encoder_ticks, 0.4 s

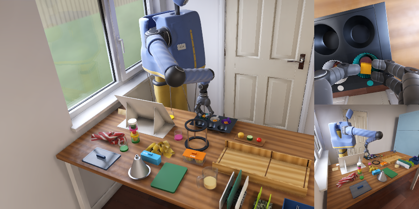R joints 84 22 -119 134 -70 -26 6, 411 -60 42, 1 0 -100, -97 -23 -1, 23, tips 0 -25 159, 15 20 160, -15 20 160. Torso joints 847. Base. Camera 1797 -1179 1132, -78 41 -47, 51 85 -10
3005,2297,691,3573,1249,1750,2115,23,0,-25,159,15,20,160,-15,20,160,847,0,0,2048

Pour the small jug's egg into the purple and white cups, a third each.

3019,2298,699,3586,1242,1764,2127,40,0,-33,159,15,30,160,-15,30,160,847,0,0,2048
